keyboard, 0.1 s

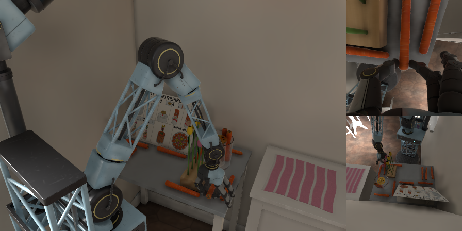R 184 1013 1010, 4 100 8, 93 -1 -36, 21, tips 0 -24 176, 30 99 175, 0 20 178, -30 98 175. Base. Camera 1806, 1 51 86, 100 -2 0

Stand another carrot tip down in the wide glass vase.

> r9 w1 i1 x15 index 0 -2 1 ring 0 -1 0
